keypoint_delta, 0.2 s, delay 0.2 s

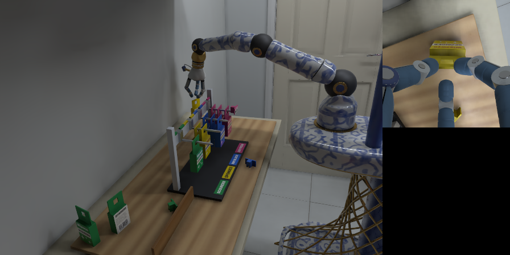R -17 518 1509, -14 99 9, 94 11 31, 21, tips 0 -18 146, 16 9 146, -16 9 147. Base. Camera 673, -3 42 91, 100 7 0

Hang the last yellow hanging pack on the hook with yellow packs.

R497521502512502505486499497t500507500i493497500m508497500 B500500500
